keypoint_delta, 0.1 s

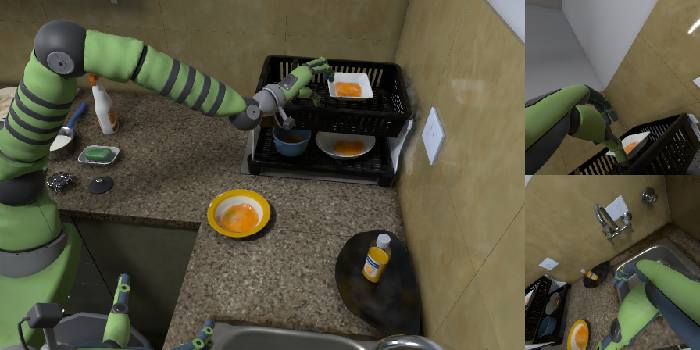R -140 515 275, 16 45 88, 86 38 -35, 118, tips 15 -28 141, 23 110 144, 6 110 144. L 156 527 886, 63 54 56, -40 84 -36, 56, tips 15 -5 146, 23 -76 144, 6 -76 143. Camera 1714, 0 68 73, 100 0 0

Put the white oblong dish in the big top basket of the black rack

R500500500500500501500500500 L484479441496507497501500500t500500500i500500500m500500500
